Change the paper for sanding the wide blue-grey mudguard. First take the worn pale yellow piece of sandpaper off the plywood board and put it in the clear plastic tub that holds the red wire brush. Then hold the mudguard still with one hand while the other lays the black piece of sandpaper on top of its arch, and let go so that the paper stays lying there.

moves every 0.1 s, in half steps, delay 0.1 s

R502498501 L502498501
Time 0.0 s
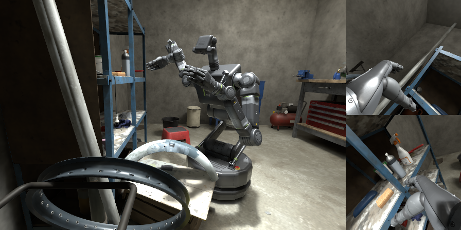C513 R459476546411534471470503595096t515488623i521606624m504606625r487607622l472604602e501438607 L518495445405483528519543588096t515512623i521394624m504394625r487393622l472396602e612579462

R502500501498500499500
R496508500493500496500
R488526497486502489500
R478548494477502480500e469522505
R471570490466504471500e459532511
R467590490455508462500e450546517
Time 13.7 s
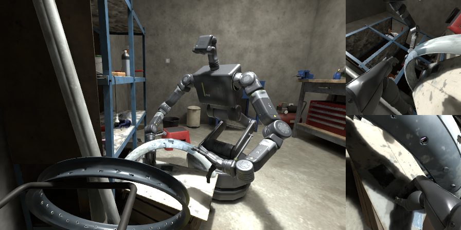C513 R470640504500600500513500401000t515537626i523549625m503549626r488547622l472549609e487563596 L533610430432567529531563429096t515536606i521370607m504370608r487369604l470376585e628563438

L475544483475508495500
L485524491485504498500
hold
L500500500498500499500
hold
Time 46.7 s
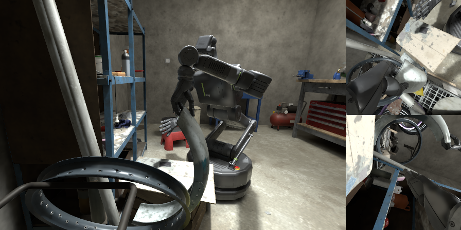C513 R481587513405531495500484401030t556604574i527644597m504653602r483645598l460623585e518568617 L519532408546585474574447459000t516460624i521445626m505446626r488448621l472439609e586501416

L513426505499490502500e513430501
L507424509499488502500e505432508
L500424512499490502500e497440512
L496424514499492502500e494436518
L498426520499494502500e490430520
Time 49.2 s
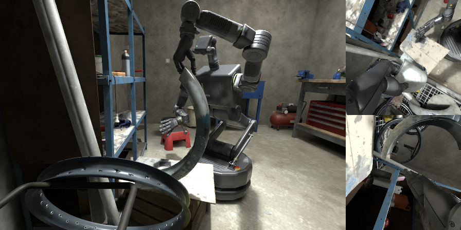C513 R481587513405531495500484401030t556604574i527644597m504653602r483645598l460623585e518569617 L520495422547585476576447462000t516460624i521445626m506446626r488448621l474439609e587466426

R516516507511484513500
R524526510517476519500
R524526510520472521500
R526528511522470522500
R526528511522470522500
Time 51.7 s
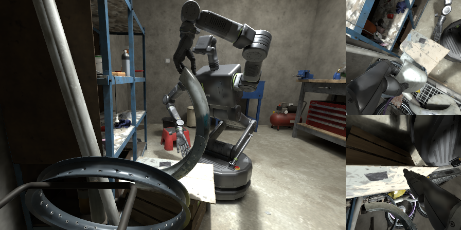C513 R512621520463507407555582484030t556604574i527644597m504653602r483645598l460623585e494549624 L520494422547585475576447462000t516460624i521445626m506446626r488448621l473439609e587466426

R525550496518474520500
R523554488515478518500
R518546481512484512500
R513528475508490507500
R508512470
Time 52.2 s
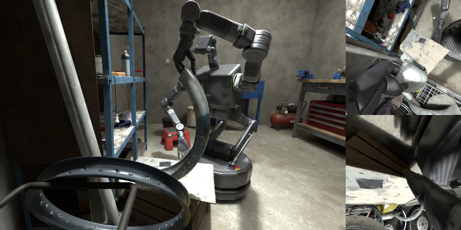C513 R517632517477514404545589502030t556604574i527644597m504653602r483645598l460623585e491554617 L520494422547585475576447462000t516460624i521445626m506446626r488448621l473439609e587466426

R506502466502498501500
R504498465
R503496464
R504496463r499498502
R502496462
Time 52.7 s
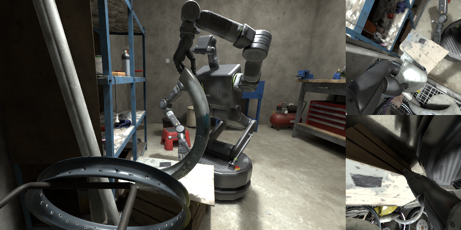C513 R518633508479515403545589504030t556604574i527644597m504653602r483647595l460623585e488558607 L520494422547585475576447462000t516460624i521445626m506446626r488448621l473439609e587466426

R503496464r499497503
R503496464 Li498528485m499512493
R503496464r499496504
R503496464
R503496464 Lm502509495
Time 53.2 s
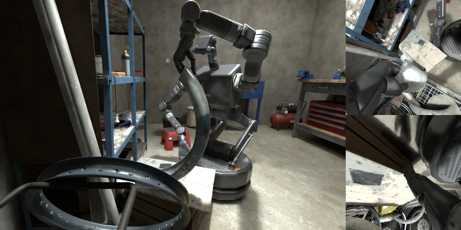C513 R519633500478515403544590504030t556604574i527644597m504653602r482646596l460623585e486561600 L520494422547585475576447462000t515460624i521446626m502447625r488448621l473439609e587466426

R505498468r500497504
R502496478r500496504
hold
Rr500496504
Rr500498503
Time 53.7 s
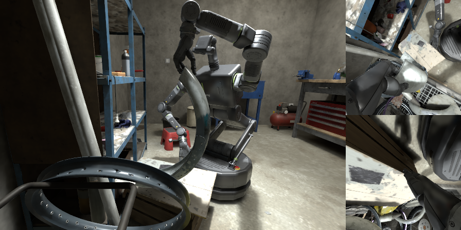C513 R519633495478515403544590504030t556604574i527644597m504653602r482644597l460623585e486563596 L520494422547585475576447462000t515460624i521446626m504447625r488448621l473439609e587466426

hold
Rr500497504
R502496504 L501492503499504502500
R505492508r499497503 L501492503500512500500
R508486514 L502492504500524500500
R510482522r499499501 L503492507499534502500
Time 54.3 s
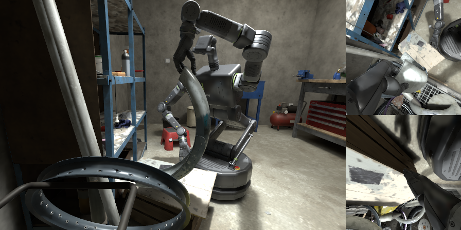C513 R520632496478515403544589504030t556604574i527644597m504653602r482643600l460623585e486562597 L520494422546585473574447458000t515460624i521446626m504447625r488448621l473439609e587466426

R512478530r500501499 L502492508499540502500t500466482m501510494l499502500
R511476537497502501500r500503497 L501492510499542502500
R510474538493506500500 L499492513500542500500
R507474539491508499500 L499492513500542500500
R506472541489508498500 L496492514500542500500e489488510
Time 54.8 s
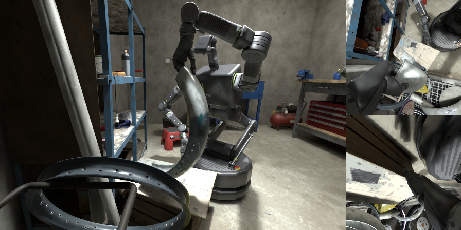C513 R522627504476512404545589500030t556604574i527644597m504653602r482645598l460623585e488559606 L520495423534585459555447436000t515460624i521446626m504447625r488448621l472439609e586467425

R503472541487510499500r501500500 L496492514499542502500e494484510
R504470544485512498500 L495490516501542503500
R502472543485514498500 L495492516501542503500t499466483l499503499
R500470539482516499500e528484542 L493492517502542501500
R501472538480518498500 L492492518500542500500
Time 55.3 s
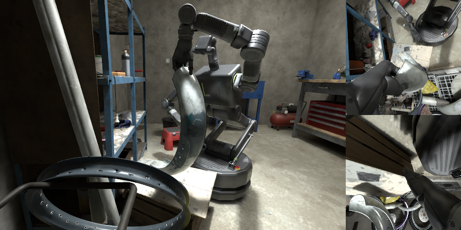C513 R522621513468504405546588488030t556604574i527644597m504653602r483645598l460623585e494556617 L518494425519585451532447421000t515461624i521446626m504447625r488448621l472439609e585466427

R500472535480520495500 L490490520499542502500e488488512
R501470533481520493500 L490492520499542502500e493486512
R500468528479522492500 L492490518501542503500e489490510
R503468523477522491500 L490492520502542501500e484502507
R504470516478522489500 L489494519502542501500e482502508
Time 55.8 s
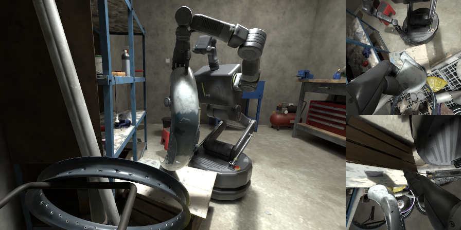C513 R521613522451490413546581464030t556604574i527644597m504653602r483645598l460623585e500553625 L514494430498585447499447415000t515461625i521446626m504447625r488448621l472440609e582464429

R505470512478522489500 L488492521500542500500t499466482i497528485m501510495r501504498e482498510
R505470508478524487500 L489490522500540500500e489488514
R506470501479524485500 L489490522501542503500e491490511
R507470492478524482500 L488492521502542501500e488494512
R509470485479524481500 L488492521502542501500e485498510
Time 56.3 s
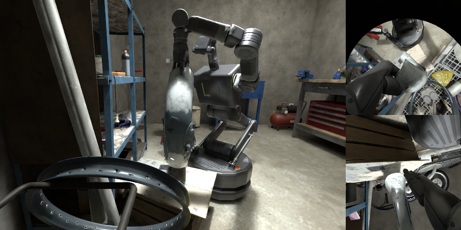C513 R521605524434482427546567442030t556604574i527644597m504653602r483645598l460623585e506556626 L509494434480585451469447421000t515461625i522446626m504447625r488448621l472439609e579463431

R511470478480524479500 L487492522500542500500
R510468471481524477500 L487490522499542502500
R509470466479524476500 L487492522502542501500e486490515
R510472459480524474500 L488492521502542501500e486488515
R508472456480522474500 L486492520502542501500r500503499l500503500e487494513
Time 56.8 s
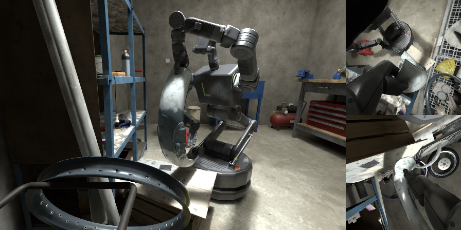C513 R523599518417485446542546422030t556604574i527644597m504653602r483645598l460623585e516564622 L504495440464585462443447437000t515461625i522446626m504447625r488448621l472439609e576462434

R505470452480522474500 L488490521500542500500e484500511
R502472445481522473500 L486492520500542500500e482504510
R500472442481522473500 L486492520500542500500e482504510
R495472439481520473500 L486492520500542500500r501504498l499504499e485496514
R489474436482520475500 L487492518500542500500e493488517
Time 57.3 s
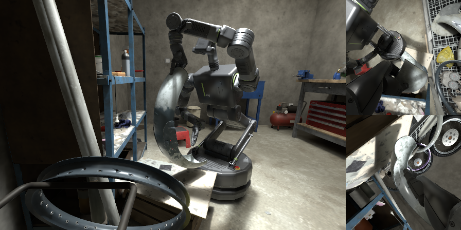C513 R522593506406499465534524409030t556604574i527644597m504653602r483645598l460623585e527573612 L500495445453585477424447462000t515461625i522446626m504447626r488447622l473439609e573462436

R485474435482520475500 L489490519502540501500e494488515
R481476433482520475500 L490492517502542501500e489498510
R474476431482518475500 L488492516502542501500e485500510
R467478430484518476500 L489492514500542500500
R460480430485518477500 L489492514500542500500
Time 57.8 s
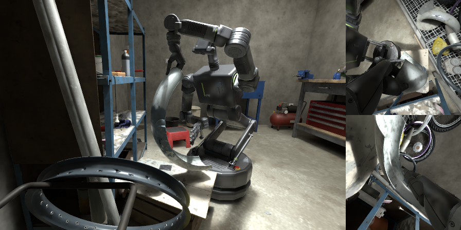C513 R517588490403515480521504402030t556604574i527644597m504653602r483645598l460623585e536581595 L496495449447585495416447490000t515461625i522446626m504447625r488448621l473440609e571460439

R455482431486516480500 L490492513500542500500
R443482431487516483500 L491492511501542498500e492494514
R434484431488514486500 L492492509500542500500e495490513
R428484434488514486500 L494490510500542500500e494494510
R423488438489512487500e467502422 L494490510500542500500e490502506
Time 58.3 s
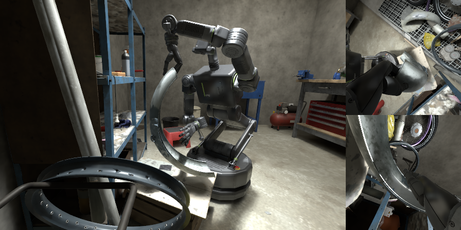C513 R503585473404528492506491401030t556604574i527644597m504653602r483645598l460623585e537585575 L492495452449585514418447521000t515461625i522446626m504447625r488448621l473440609e569460441

R424488443490512489500e442496429 L493490508500542500500e490504506
R426490449492510493500e438494435 L495492504500542500500t500466482r500503499l501504499e491506504
R438492459494508494500e446492449 L498492503501538498500e493506500
R456494472e452490467 L501492503498530499500e495506501
R476494486498502499500e458490480 L503490502498518499500e496502502
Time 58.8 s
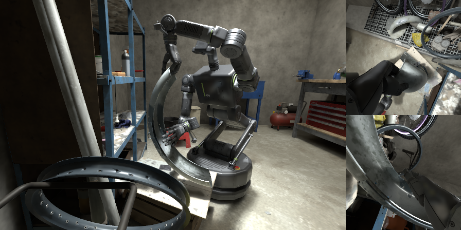C513 R486584461406535498496484401030t556604574i527644597m504653602r483645598l460623585e524584561 L491494454457585531430447547000t516461625i522446626m504447625r488448622l473440609e568461441

R490496497e475494492 L503492502500508500500l500503499e497502501
Le496502502
hold
hold
hold
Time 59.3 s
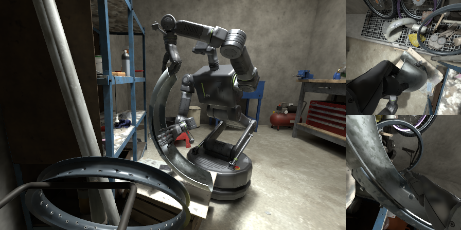C513 R484584459406535499495484401030t556604574i527644597m504653602r483645598l460623585e521583560 L491495454458585533433447551000t516461625i522446626m504447626r488448622l473440609e568461441

hold
hold
R503496499
hold
hold
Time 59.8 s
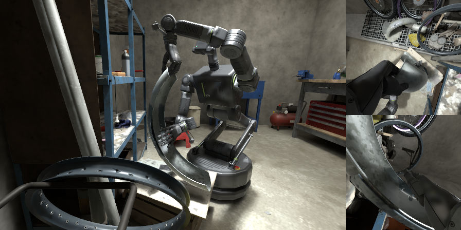C513 R484584459406535499495484401030t556604574i527644597m504653602r483645598l460623585e522583560 L491494454458585533433447551000t516461625i522446626m504447626r488448622l473440609e568461441

hold
R490502508 Li496529484l499502499
R482506515
R475508518
R477506515 L504490500
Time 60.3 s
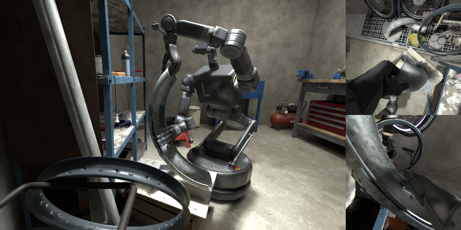C513 R482585461406535499495484401030t556604574i527644597m504653602r483645598l460623585e520583562 L491494454458585533433447551000t516461625i522446626m504447626r488448622l473439609e568461441

R481498512502500504500 L514486497501502503500
R487488511502502508500 L525480489501504505500
R490474508505504512500 L539474481504504509500
R491466507507506516500 L550470474506506513500
R494454506511508521500t499500500l500499501 L563466465510506518500
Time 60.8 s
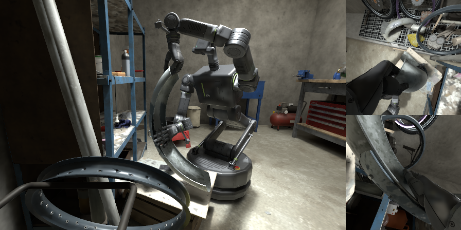C513 R477583463405530501495486401030t556604574i527644597m504653602r483645598l460623584e518583563 L495492452455582535436443552000t516461625i522446626m504447625r488448622l473439609e576461435

R498446503512508523500t500501500 L571466459513508522500
R502440504514510527500t499500500l500499502 L578468451513508524500
R501438505516510528500 L583472447513510524500e607528445
R501438505516510528500t499500500 L584480445513510524500e610536451
R501440505516508528500t502500500 L582486444515508525500e612548457
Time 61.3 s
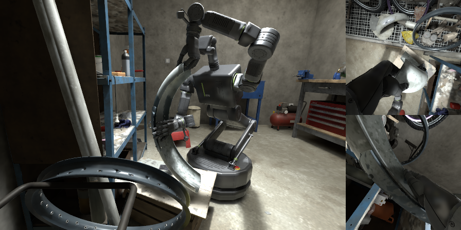C513 R477569465401508510489496401030t554604574i527644597m504653602r483645598l460624584e517582558 L512486441443567547453426549000t516461625i522446626m504447625r488448622l473439609e601466421

R504442505516508528500t503499500 L579496445515508525500e603558463
R504442505519508527500t501500500 L578500444515508525500e604558473
R506444506519508527500 L575508444516506524500e599560482
R506446506517506526500 L572514445516506524500e592558490
R507450504517506526500 L569524446516506524500e588564496
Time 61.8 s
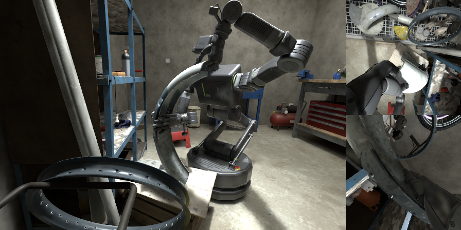C513 R479555465403483516483508402030t556604574i527644597m504653602r483645598l460624584e515580553 L530486428433545558475412539000t516461625i522446626m504447625r488448622l473439609e627481415

R507448504519506527500t499500500i500497503 L567528447516506524500e590562505
R510452503519504527500i500500499 L566538448519504523500
R510454503520504526500t499500501i500499501 L564544452519504523500
R510456503520504526500i500501498l499498502e479490492 L560550454517504522500
R512456503520502526500l499497502 L558554458516504524500
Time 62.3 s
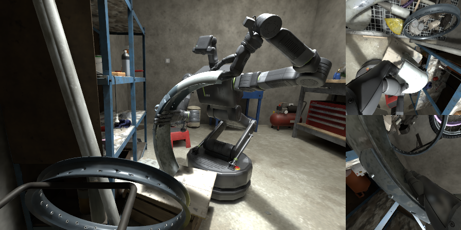C513 R482544465409461515477518404029t555604574i527643597m504653602r483645598l461624584e513579550 L544494417428523566494404527000t516461625i522446626m504447625r488448622l473439609e644493416

R512460503520502526500t501500500 L556562461516502524500
R513462501518502525500 L554568464517502522500
R516464500518500525500t501500499 L551574470517500522500
R519466500520498526500t499500500 L549580473519500523500
R519468500520498526500t500500499 L547584479519500523500
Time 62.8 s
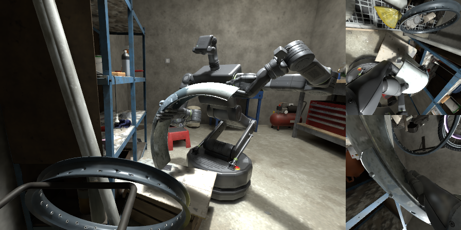C513 R488535464421438507469530410030t556604574i527643596m504653602r483645598l460624583e509577550 L557510408427494568517402510000t516461625i522446626m504447625r488448621l473440609e661503425

R519470500520498526500t499500500l499497503 L545590483517500522500
R522472499520498526500t499501500 L540594487517500522500
R522476499520498526500l499497504 L539598493517498522500
R524478498520496526500e476492505 L536602498516498524500
R525480496520496526500 L533606503516496524500
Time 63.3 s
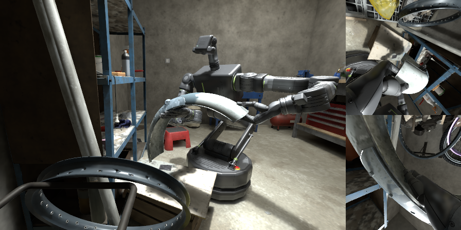C513 R495531462437422494462538416029t555604574i527643596m504653602r483645597l460624583e506577551 L567530404430468564537407494000t516461625i522446626m504447625r488448621l473440608e666507428

R527482497518494525500t501500500l499496504 L530608508517496522500
R527486497518494525500l499496505 L526610515517496522500e467540481
R532490498520494526500t501499500 L524614521517496522500
R532492498520494526500t501499501 L521614527515496523500
R532494498516494524500t500500501 L518610529516494521500
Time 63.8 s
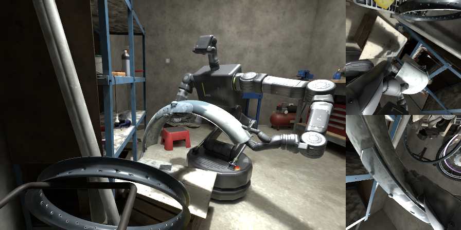C513 R502530460454414480456542421029t556604574i527643596m504653602r483645598l460623585e502576553 L573553406437446556554418482000t516462625i522447626m504448625r488449621l473440608e661514425

R529496498515494523500l499497503 L514602531514494520500
R527496497514494520500t499500500 L510586529511494516500
R522496499511494516500t501500500 L507570527509496512500
R516494500507494511500t500500499l500496505 L504550521504496509500e466552503
R512494500505496508500l500495505 L502538515501496505500e473540503
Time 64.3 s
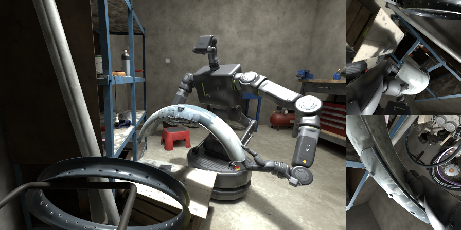C513 R510532458473410466451543424030t556604575i527643596m504653602r483645598l460624584e499575557 L577577413447428545569432474000t516462625i522447626m504448625r488449621l473440608e650534425

R506492501 L501518510499498502500e484522500
Rt499501500l500495505 L501508505e492512498
Rt502500500 Lt500464481m500507495l499501500
R499490502501500498500t499500500
Rt500500501
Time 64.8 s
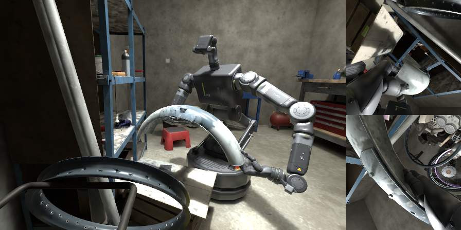C513 R512532458476410464450543425029t556604574i527643596m504653602r483645598l460623584e499575557 L577580414449426543572435474000t516462625i522447626m504448625r488449621l473439609e647537425

hold
hold
Rl501495505 L498492503500500500500
Lm501507497
Rl501495505
Rl500495505
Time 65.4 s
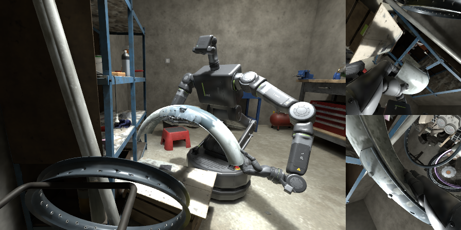C513 R512532458476410463450544425030t556604575i527643596m504653602r483645598l460622585e499575557 L577580414449425543572436473000t516462625i522447626m504448625r488449621l473439609e647537425

Rl500495506 L502500501t500467484i497524487
Lt499485494i499512495m500503498r500501500l500501500
Rl500495505 L502500501t500501500i500499500m500499500r500499500l500499500
Lr500499500
Rl500496504 Lt500501500i499498500m500498500r500498500l499498500
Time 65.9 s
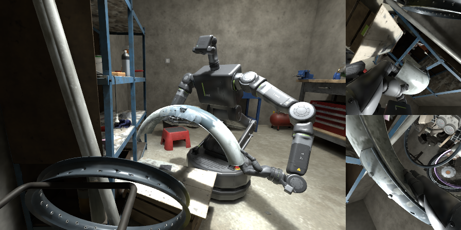C513 R512532458476410463450544425030t556604575i527643596m504653602r483645598l460622586e499575557 L577580414449425543572436473004t516465625i522445626m504447625r488448622l473438609e647537425

Lt500501500i500498500m500498500r500497500l499497500
Lt500503500i500497500m500496500r500496500l500496500
Rt500500499 Lt499508499i500490499m500490500r500489500l500491500
Lt499512499i500486499m500486500l500488500
Lt500515500i500483500m500486500r500487500l500484500
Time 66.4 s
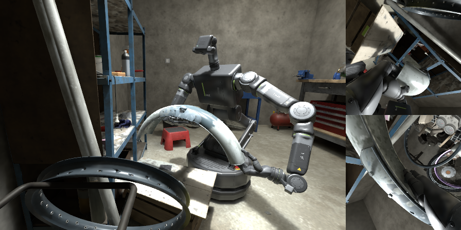C513 R512532458476410463450544425030t555604574i527643596m504653602r483645598l460623585e499575557 L577580414449426543571435474017t515470625i522438625m504439625r488439621l473430609e648537425

Rt501500500 Lt500511500m500488500r500489500l500489500
Rt502499500 Li499494500r500489500l500496500
Rt501500500 Ll500502500
Rt499500500l501496504 Ll500504500
hold
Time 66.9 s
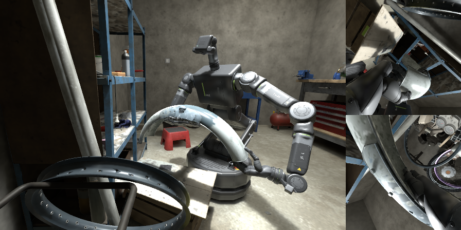C513 R512532458476410463451544425030t557604574i527643596m504653602r483645598l460622586e499575557 L577580414449426543571435474045t515484624i521424625m504424625r488424622l473419609e648537425

Rl500497504
Rt502499501
Rt500500501
Rt502499500i500500501l500494506
Rt498500500
Ri500499502
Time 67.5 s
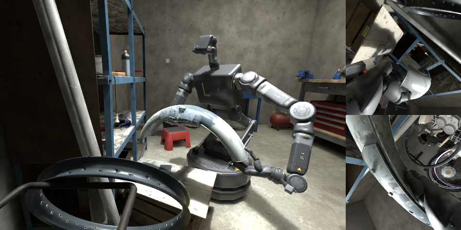C513 R512532458476410463451544425031t556603574i527644596m504653602r483645598l461622587e499575557 L577580414449426543571435474046t515484624i521424625m504424625r488423622l473421609e648537425

Rt497501500i500499501l500497502
Rt499501500 L499496502497500498500
Rl500499501
Rt499501500l500498502 Lt500499500
hold
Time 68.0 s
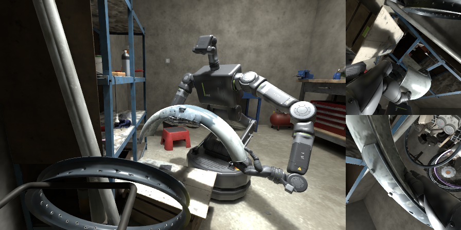C513 R512532458476410463451544425029t554604574i527644596m504653602r483645598l460623585e499575557 L577580414448427544571434474046t515484624i521424625m504424625r488423622l473421609e648536425

Rt499500500l500498503 Lt500499500
Rt500499500l500497503
Rt501499500 L503498499499498497500
Rt499501500 L514506492497498493500
Rt500501500 L526514483493500489500
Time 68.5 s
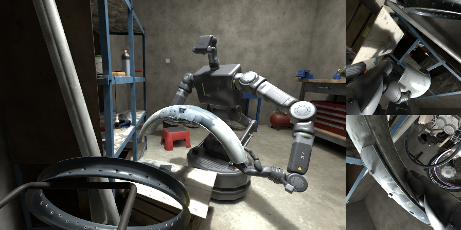C513 R512532458476410463451544425030t553604574i527644596m504653602r483645598l461623585e499575557 L577581414447427544570433475045t515483624i521424625m504424625r488423622l473421609e648536425

Rt497501500l499497503 L536518479486500480500
Rt499500500 L537514478481500473500
L539512477478500466500
Rt502499500 L539512474477498465500
L541512466476494465500
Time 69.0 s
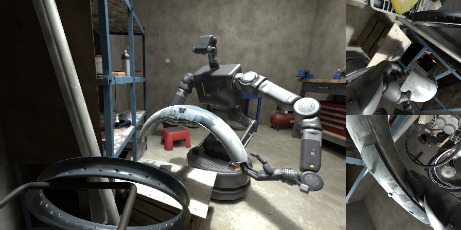C513 R512532458476410463451544425029t552605574i527644596m504653602r483645598l460623584e499575557 L586586408434446552555418485045t515483624i521424625m504424625r488423622l473421609e654529425

Rt500500499 L541506455478488471500
Rt498501500 L533496436482478480500
Ri500499502 L526486420485468491500
Rt498501500l500497504 L522480413488464497500
Rt500499500i500499501 L519480421489466498500
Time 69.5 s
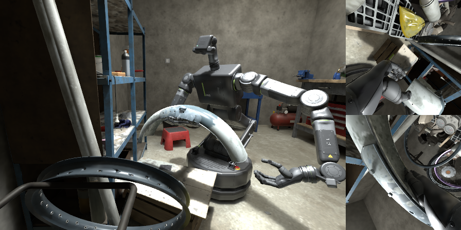C513 R512532458476410463451544425029t551605574i527645596m504653602r483645598l460623585e499575557 L593587393417468546539408507045t515483624i521424625m504424625r488423622l473421609e659523426

R500496504500498500500t501499500i499496504l500497504 L513484438491472499500e499494497
R499502506500496500500t502499500i500498501 L510488459494480499500
R498512508t501500500i500500499 L505492480
R499516509498494499500i500502497 L503494495500496500500
R498522511498492499500t501500500i500503496l500498502
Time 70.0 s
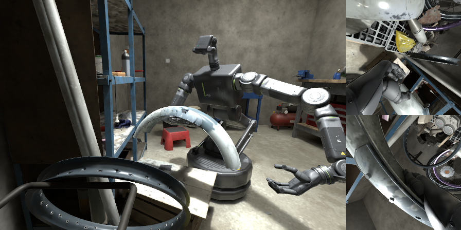C513 R512534459477410462452544424027t552605574i526640601m504653602r483645598l460622586e498574559 L596585381410471532536408518045t515483624i521424625m504424625r488423622l473421609e659522426

R497526512498492499500t502499500i500502496l500498502
R496532514500490500500t503499500i501501496l500499502
R495536516500490500500l500499501
R493540517500488500500i501500497l500499501
R493540517499488502500i500501500l500497503
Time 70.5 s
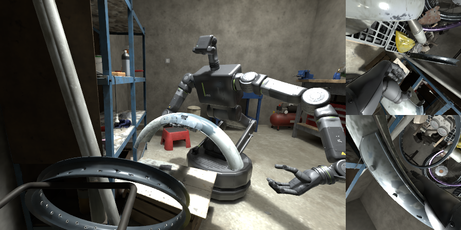C513 R511544462481410461458543420029t555604574i527642596m504653602r483645598l460623586e495573566 L596585380410471532536409518045t515483624i521424625m504424625r488423622l473421609e659522426

R493540517499486502500t499500501i500499503l500499501e476486516
R491540515499486502500t499500502i500499502
R489538514499488502500i500499502l501499501
R489538514498488503500t501500500
R488536516498488503500
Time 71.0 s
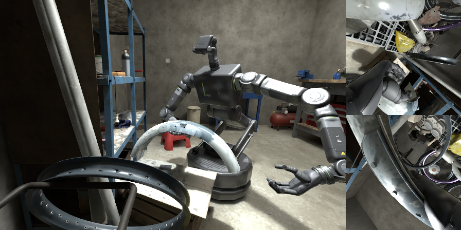C513 R510556466487409460467542416030t555604575i527644596m504653602r483645598l460623584e490571570 L596585381410471532536408518045t515483624i521424625m504424625r488423622l473421609e659522426

R486534515498486503500l501498503
R487534513498488503500t499500500i500499501
R486532512496488502500t501499500
R485534514496488502500t500500501i500499502l500499501
R483530513496486502500i499498503l500498502
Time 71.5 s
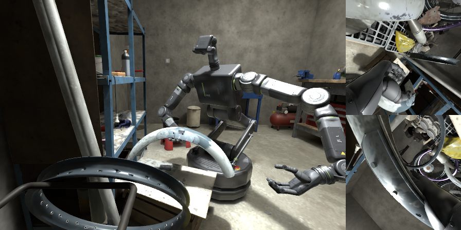C513 R507566469495408461475539412031t556604574i527645595m504653602r483645598l461623585e487569571 L596585381410471532536408518045t515483624i521424625m504424625r488423622l473421609e659522426

R481530512495486504500i499498503
R479528511495488504500i499496504
R478528513496488502500i500495505l500498502
R478526513496488502500i500497503
R478524510495488501500t500500499i500499501
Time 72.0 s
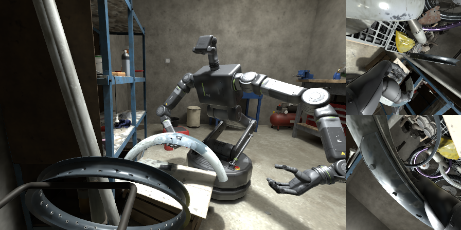C513 R502576472502407463484536408029t556604575i526642598m504653602r483645598l460623585e485567570 L596585381410471532536408518045t515483624i521424625m504424625r488423622l473421609e659522426

R477522507495488501500i500499500
R479520508495490501500i501499501
R480516509495490501500i501499501
R482512508496492500500t499500500i501498502
R484508504496494500500t500500501i500498502
